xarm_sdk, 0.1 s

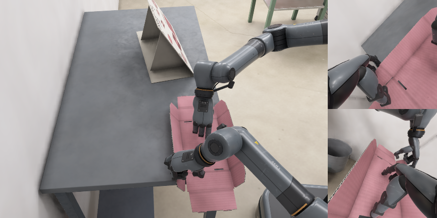R 575 -5 14, 1 1 -100, 7 100 1, 70, tips 14 -12 122, 29 105 124, 6 44 73, -13 40 66. L 637 181 33, -4 1 -100, -99 9 4, 30, tips 17 -15 108, 27 -79 110, 6 -44 75, -13 -40 67. Base. Camera 628 675 845, 9 -68 -72, -99 -10 -3
right.set_servo_cartesian([574.9, -4.9, 14.1, 179.3, 0.5, 175.7])
right.set_gripper_position(619)
right.move_thumb(14.3, -12.2, 121.9)
right.move_index(28.9, 104.6, 123.7)
right.move_middle(5.6, 43.7, 73.4)
right.move_ring(-13.1, 40.4, 65.7)
left.set_servo_cartesian([636.7, 180.9, 32.9, 177.6, 0.5, -95.3])
left.set_gripper_position(264)
left.move_thumb(17.3, -15.0, 107.8)
left.move_index(26.9, -79.0, 109.8)
left.move_middle(5.6, -43.8, 74.6)
left.move_ring(-13.1, -40.3, 66.7)
base.move(0.0, 0.0, 0.0)

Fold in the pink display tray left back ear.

right.set_servo_cartesian([574.8, -6.9, 0.0, 179.5, -0.1, 175.2])
right.set_gripper_position(485)
right.move_thumb(17.4, -9.5, 123.0)
right.move_index(28.7, 101.4, 124.7)
right.move_middle(5.6, 43.8, 72.8)
right.move_ring(-13.2, 40.4, 65.0)
left.set_servo_cartesian([628.8, 219.6, 19.8, 180.0, -0.1, -90.7])
left.set_gripper_position(254)
left.move_thumb(17.3, -15.0, 107.7)
left.move_index(26.8, -77.2, 108.6)
left.move_middle(5.6, -43.9, 74.5)
left.move_ring(-13.2, -40.4, 67.1)
